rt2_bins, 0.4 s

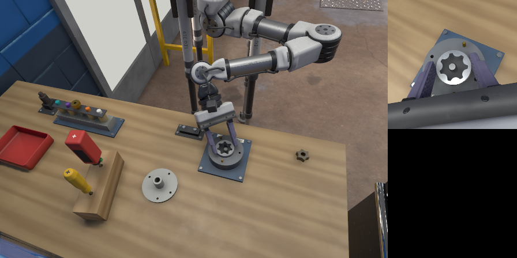R 685 56 60, 62 34 -71, 48 -88 -1, 56. Base. Camera 1073 80 681, -57 -16 -80, -14 99 -10

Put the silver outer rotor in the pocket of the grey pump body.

0 128 128 126 128 128 128 91 128 128 128
